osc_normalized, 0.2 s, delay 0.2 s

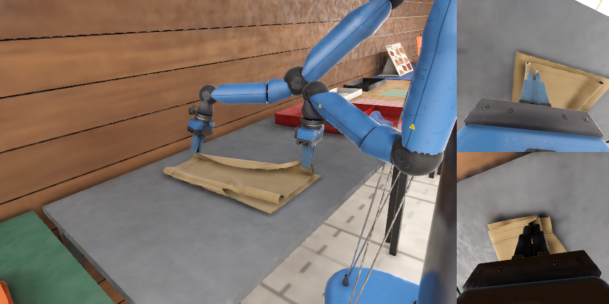R 734 -205 54, 32 7 -94, -51 -82 -24, 9. L 319 -58 60, 10 -2 -99, 45 89 2, 3. Base. Camera 379 853 458, 19 -91 -36, -98 -18 -8

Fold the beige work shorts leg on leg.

[0.049, 0.078, 0.081, 0.010, -0.033, 0.002, 0.91, 0.086, 0.125, 0.138, -0.052, -0.088, -0.022, 0.95, 0.000, 0.000, 0.000]
